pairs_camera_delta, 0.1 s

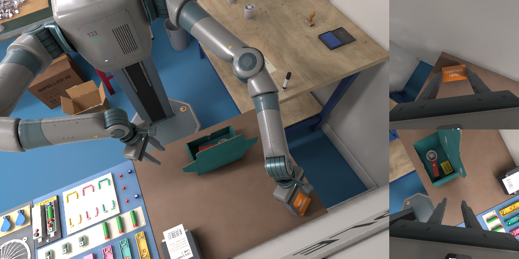R -135 98 892, 35 45 82, -22 89 -39, 46. L 399 278 893, 52 63 57, -58 75 -31, 74. Base. Camera 999, -12 -46 -88

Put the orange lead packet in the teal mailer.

R: position x=+0 y=-1 z=+0 rotation rx=-0.1 ry=+0.0 rz=+0.1 | L: position x=+3 y=-58 z=-17 rotation rx=+1.2 ry=+4.5 rz=+8.8 grip=-2 | base forward=+0 left=+0 turn_left=+0.0
